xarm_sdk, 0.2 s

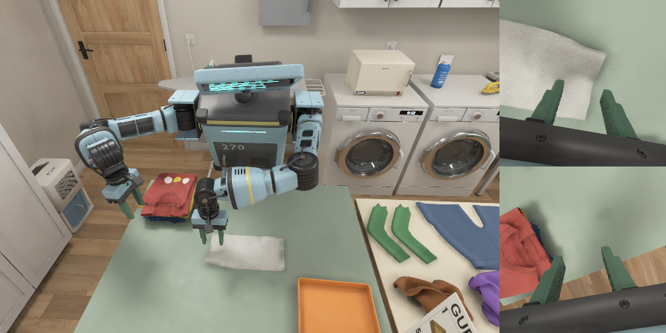R 490 -322 209, 3 14 -99, 98 -18 1, 49. L 487 -87 60, 12 3 -99, -3 -100 -3, 49. Base. Camera 1082 93 869, -78 -6 -62, -7 100 -1
right.set_servo_cartesian([489.8, -321.9, 209.5, 179.7, -8.2, 79.6])
right.set_gripper_position(378)
left.set_servo_cartesian([486.9, -87.0, 59.5, -178.2, -7.1, -1.7])
left.set_gripper_position(379)
base.move(0.0, 0.0, 0.0)

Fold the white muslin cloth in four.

right.set_servo_cartesian([490.5, -322.7, 209.3, 179.7, -8.1, 79.7])
left.set_servo_cartesian([488.2, -90.9, 48.4, -178.4, -6.6, -1.9])
base.move(0.0, -0.1, 0.0)
